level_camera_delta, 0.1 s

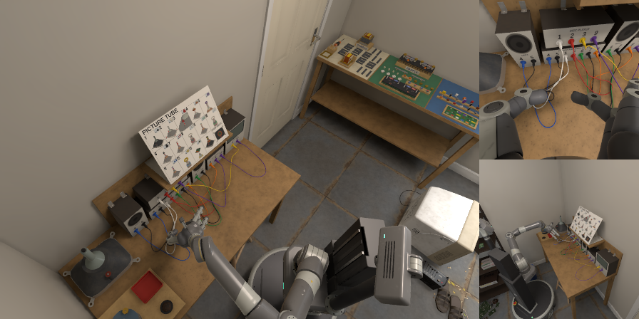R -184 1246 509, -45 68 58, 79 1 61, 41, tips 0 -33 158, 30 123 159, 0 31 160, -30 122 159. Camera 1460, 6 81 59, 100 -7 0

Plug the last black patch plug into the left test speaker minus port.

R506500503502502500499t500500500i500502498m500500500r500503497
